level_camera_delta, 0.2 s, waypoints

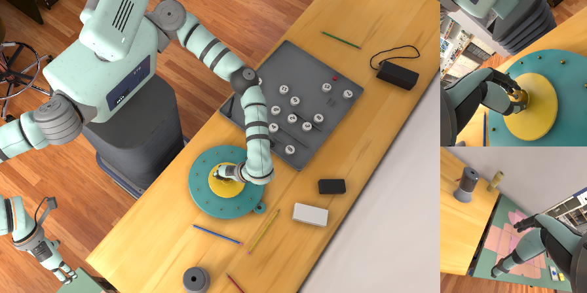R -387 936 84, 1 100 0, 54 -1 -84, 81, tips 13 -10 103, 18 89 104, 3 90 105. L 31 1141 369, 0 100 0, 98 0 -20, 22, tips 13 -22 105, 21 -56 106, 5 -57 105. Base. Camera 1198, 1 92 39, 100 -1 0

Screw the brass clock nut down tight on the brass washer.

R500500500 L500500499500500500509t500505500i500494500m500495500 B500500500
